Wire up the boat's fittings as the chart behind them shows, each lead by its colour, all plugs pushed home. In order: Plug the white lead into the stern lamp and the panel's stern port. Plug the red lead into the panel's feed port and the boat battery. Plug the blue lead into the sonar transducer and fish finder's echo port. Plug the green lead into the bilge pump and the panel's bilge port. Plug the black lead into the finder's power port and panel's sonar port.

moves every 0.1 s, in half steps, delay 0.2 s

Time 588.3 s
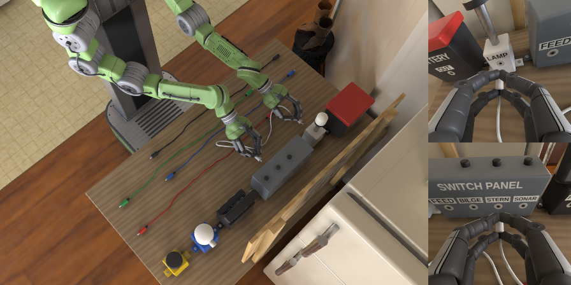C567 R529850384556556439427500432000t518495645i518504645m482509646r482491646e420821444 L567851420571553453432534435000t518504645i518495645m482491646r482509647e471819507

hold
hold
hold
R502498496 L503498495
R509498489 L509498486
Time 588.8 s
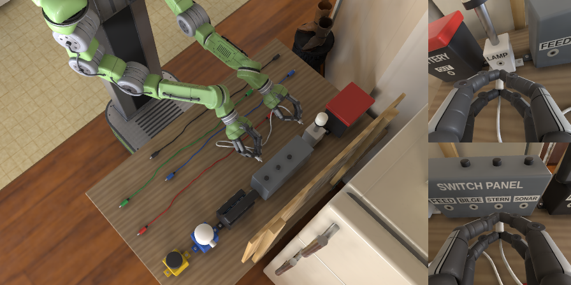C567 R529850384556556439427500432000t518495645i518504645m482509646r482491646e420821444 L567851420571553453432534435000t518504645i518495645m482491646r482509647e471819507

R512498486 L512500484
R512496486 L511502485
R509498489 L508498488
R508496490 L508496490
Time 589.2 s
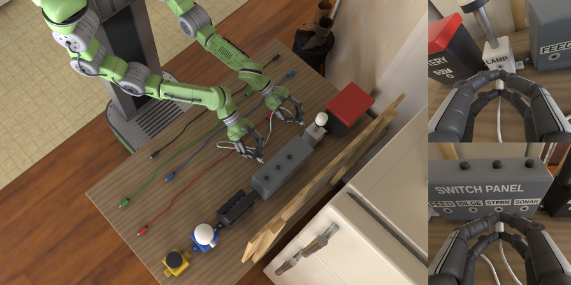C567 R531850382556556439427500432000t518495645i518504645m482509646r482491646e422820443 L569851418571553453432534435000t518504645i518495645m482491646r482509647e473819505

R506498492 L506498492
R506496492 L506498492
R506498492 L506498492500502500500
R508496490 L508494490
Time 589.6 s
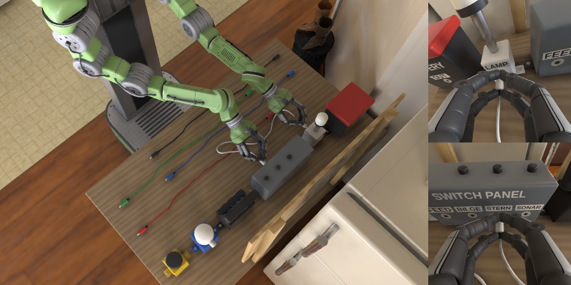C567 R533850380556556439427500432000t518495645i518504645m482509646r482491646e424819441 L572851415571553453432534435000t518504645i518495645m482491646r482509647e475819502

R506496489 L509496489
R509498486 L511496488
R511498485 L512496486
R512496484 L514496485
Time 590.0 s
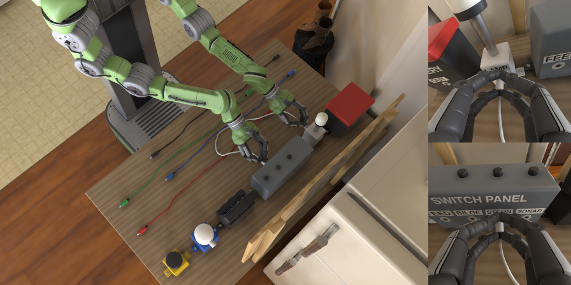C567 R534850378556556439427500432000t518495645i518504645m482509646r482491646e427818440 L573851414570553453431534436000t518504645i518495645m482491646r482509646e477818500

L512496486
R508496490 L509496489
hold
hold
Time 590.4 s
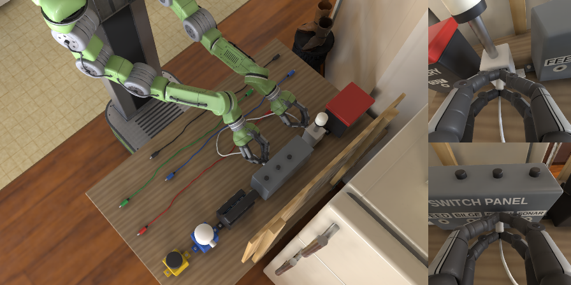C567 R535850377556557440427500432000t518495645i518504645m482509646r482491646e428818440 L574851413570554453431534436000t518504645i518495645m482491646r482509646e478818499

R505496493t500525482i500463471m500459469r500541469 L505496493t500474482i500538471m500541469r500459469
R502498496t500507494i500484489m500480487r500521487 L503498497t500493493i500517488m500520487r500479487
R500498497t500485501i500512500m500508499r500492499 L501498499t500515500i500489499m500492498r500508498
R499498499t500478502i500524502m500519500r500481500 Lt500523502i500477502m500481501r500519501
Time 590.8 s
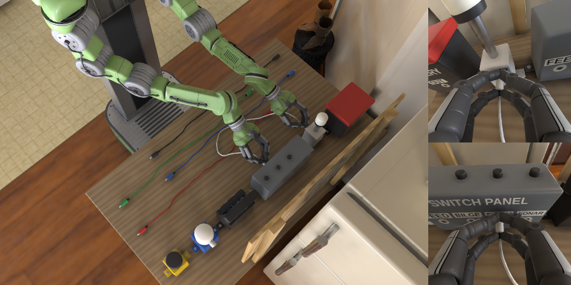C567 R535850377556557440427500432000t518494644i518504645m482509646r482491646e427818440 L574851413570554453431534436000t518505645i518495645m482491646r482509646e478818499

R496498501m500522501r500479501 L497496500m500478502r500522502
R493496507m500516501r500483501 L491494505m500484502r500516502
R485478516499502499500t500496501m500505501r500495501 L484478515i500490501m500495500r500505500
R472460517499504499500 L476462521500496500500i500497500
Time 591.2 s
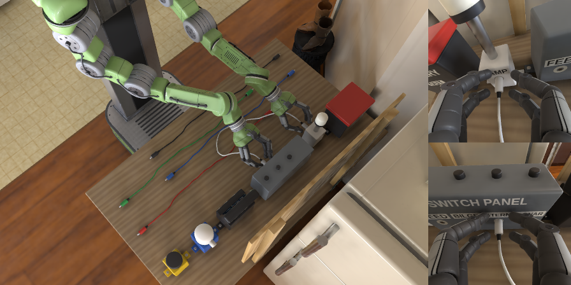C567 R535850377556556439427500432034t518474646i518524646m482526646r482473646e427818440 L574851413570553453431534436033t518526647i518477646m482474647r482526647e478818500

R451456493500512500500r500502500 L478452520497484500500
R434462463500524500500m500499500 L485454516494472500500m500501500r500499500
R428476441500530500500 L494466511492466500500
R427488431500532500500e489490488 L503478506490464501500e501502489
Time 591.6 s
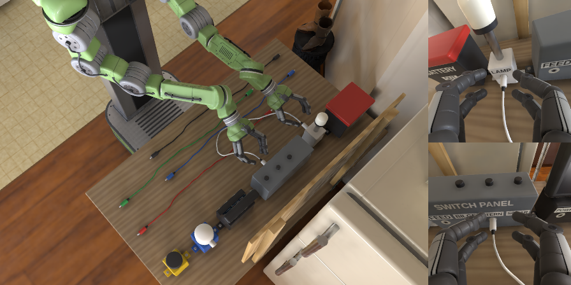C567 R528843377553556436423500437040t518472647i518528646m482528647r482471647e423818442 L570843417574552457436533430040t518528647i518471647m482471646r482529647e474817502

R426494427500534500500 L503488506490464501500
R425496428501536501500 L501488507492464500500
R423496432500536500500 L497492508493464501500
R421496434500536500500 L494492508492464500500
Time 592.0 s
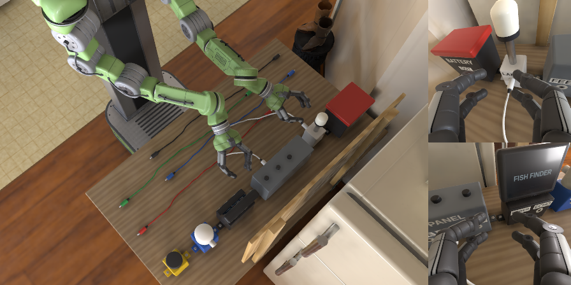C567 R510841360534556425409501460040t518472647i518528647m482528647r482472646e419817439 L571839419583550476459526413040t518528647i518471647m482472646r482528647e475817497

R420498435500536500500 L491494508492464500500
R418498436499536501500 L488496508492464500500
R417502440499538501500 L485498508493464501500
R418502445500538500500 L483498508493464501500
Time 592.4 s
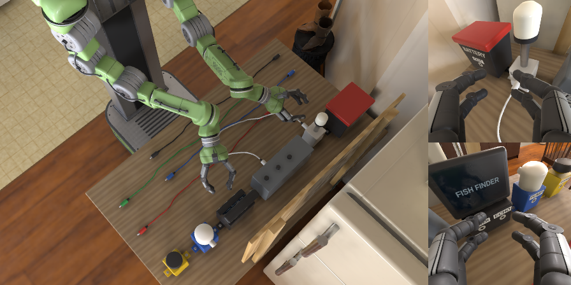C567 R495840347516556419402501481040t518472647i518528647m482528647r482472646e418817436 L570837421587549493481521404040t518528647i518471647m482472646r482528647e476816492

R419500449500538500500 L477500507493464501500
R418500453500538500500 L474502507490464501500
R417502456501538501500 L471502507490464501500
R417502462500536503500 L468504507493462501500
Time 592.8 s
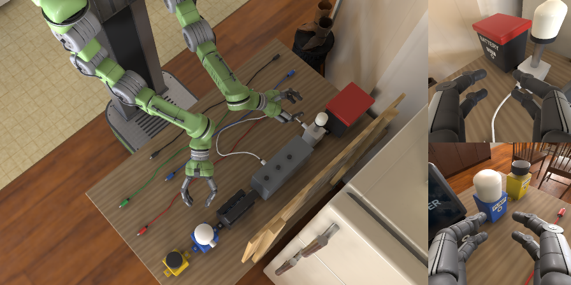C567 R477841335494556418400501508040t518472647i518528647m482528647r482472646e418816432 L566838423586550513506515401040t518528647i518471647m482472646r482528647e477813485

R421502466499536501500 L464506505493464501500
R421502469500538500500 L462506502492464500500
R422502473500538500500 L457508501490464501500
R425504476500536500500 L456508499491464502500
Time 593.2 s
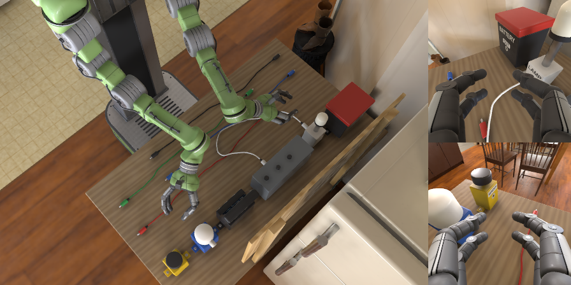C567 R459842326472556422406501535040t518472647i518528647m482528647r482472646e419815426 L559839424580551532532509406040t518528647i518471647m482472646r482528647e478809476

R427506482500536500500 L452512497491464502500
R431506486500536500500 L451514496490464501500
R441508488500532500500 L453516496493468501500
R452514492501528501500 L461518495493474501500
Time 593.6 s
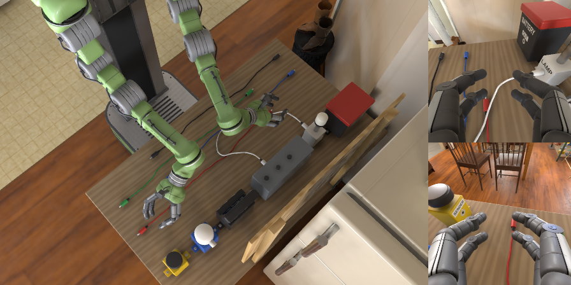C567 R441843321450557434421501561040t518472647i518528647m482528647r482472646e419812419 L547842424567555550559502419040t518528647i518471647m482472646r482528647e479802465

R470520497500518503500 L473524497496482501500e504496475
R484524501499508501500e503500489 L487528501
R494518503500504500500 L496518504
R498502504
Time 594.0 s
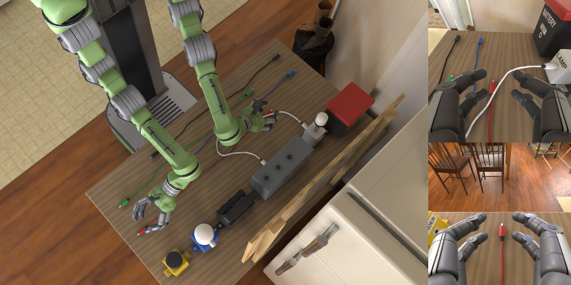C567 R434847320441556442430500571040t518472647i518528647m482528647r482472646e420811415 L541847423560556557569500428040t518528647i518471647m482472646r482528647e479800460

L498502504
hold
hold
hold
